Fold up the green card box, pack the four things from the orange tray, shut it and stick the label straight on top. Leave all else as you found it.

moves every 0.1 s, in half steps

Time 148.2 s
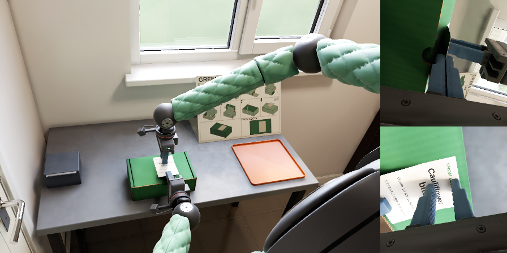C538 R495713465499600502474497597023e605593466 L500710447471515594496401515000e481679276

R501508502500500500496
hold
R501506502503500501496 L503496497
hold
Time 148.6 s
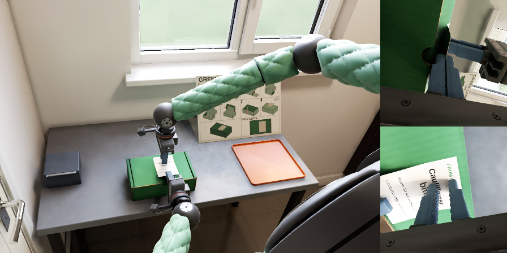C538 R495713465500600502474498596016e604593466 L500710447471515594496401515000e481679276

R503506501503500501497
L503496497500500500514
hold
hold
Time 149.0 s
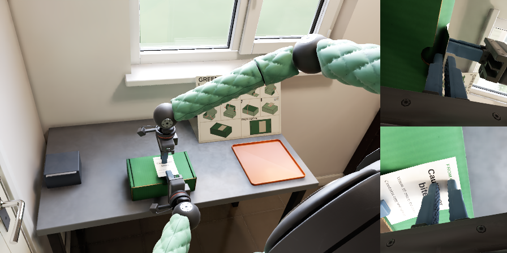C538 R495713465499600502474498596013e604593466 L500710447471516594496401515005e480678276

hold
L504502492
L507500477
L512496458
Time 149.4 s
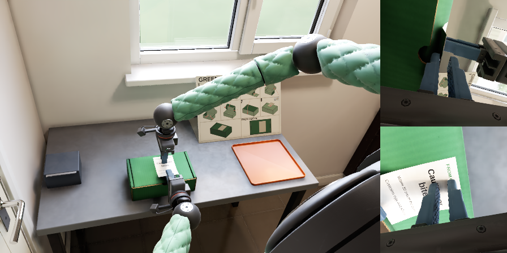C538 R495713466499600503474497596013e604593466 L501709445471515594496401515014e480678275

L512492446
R503504497 L505484442498500501500
R507492487 L482474436491500499500
R509480474 L456462432486500496500
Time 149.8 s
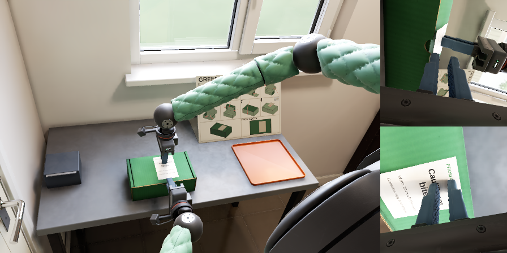C538 R496713465499600503474497596013e605593466 L500707433471519594495402518014e476675263

R511482461 L443454432484500495500e407432458
R515494453 L442454430482500497500
R513506467 L452460440484500497500
R508510485 L465470454489500497500
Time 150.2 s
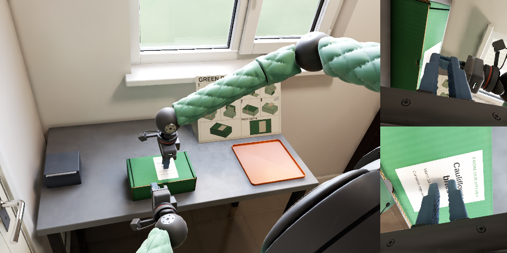C538 R497712457499600503474497596013e606592467 L488698418472531591492405530014e457660253

R505512496 L482482476
R504510501 L496494493498500501500
R503504501
hold
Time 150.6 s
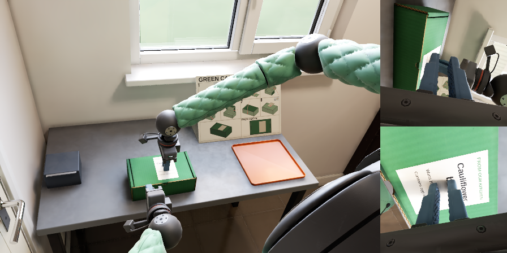C538 R498713456499600503474497596013e606593467 L485696415472534590491406532014e454656251

hold
R503502497
R507492487
R511480474e496492501
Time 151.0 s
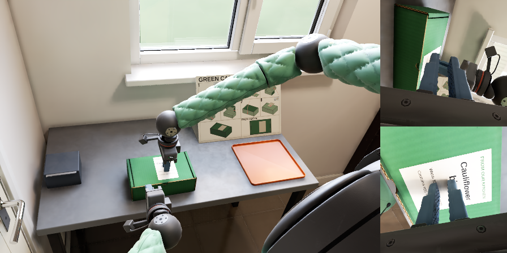C538 R498713455499600503474497596013e607593467 L485696415472534590491406532014e454656251

R513482462e498494501
R513494456e495502497
R513506467
R505508484 L504496499
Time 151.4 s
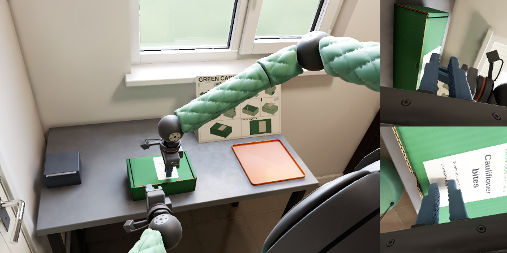C538 R500712448499600503474497596013e607591468 L485696415472533590491406532014e454656251

R503512495
R502512499
hold
hold
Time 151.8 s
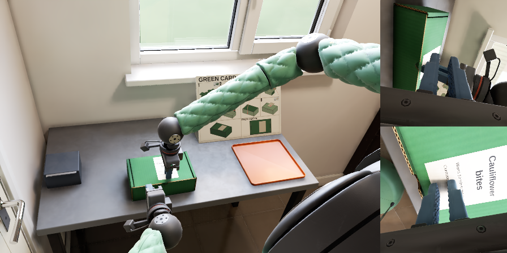C538 R500714447499600503474497596013e607593467 L486696415472533590491406532014e454656251

R502496499
R502488499
R503486501
hold
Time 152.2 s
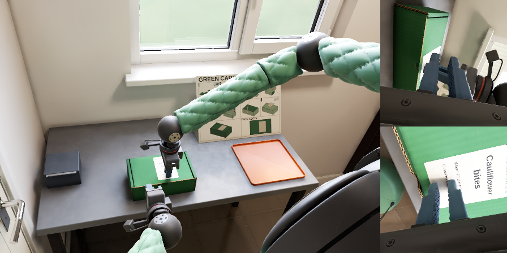C538 R500712448499600503474497596013e607592467 L485696416472533590491406532014e454656251

hold
R503496497
R503492497500500500540 L501498497500500500540
R504474501500500500540 L503498495500500500540
